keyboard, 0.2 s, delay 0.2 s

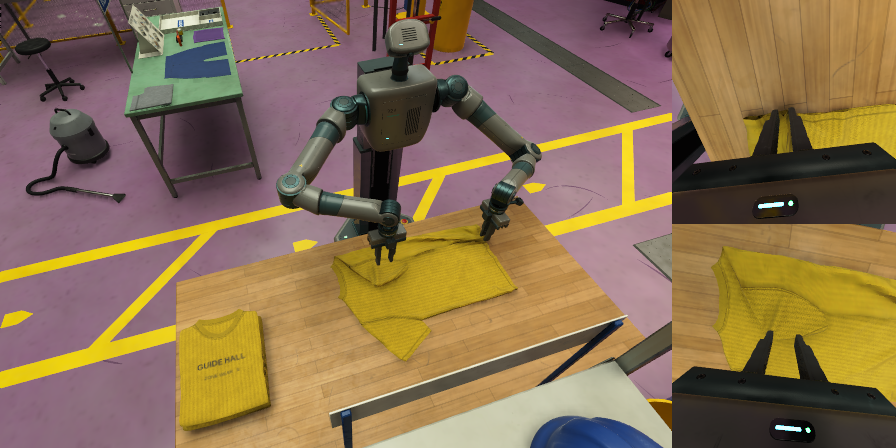R 137 1126 794, -1 100 -1, 96 1 28, 40. L 593 1228 979, 0 100 0, 29 0 -96, 18. Base. Camera 1248, -3 75 66, 100 4 0

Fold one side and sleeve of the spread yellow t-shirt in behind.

L> s1
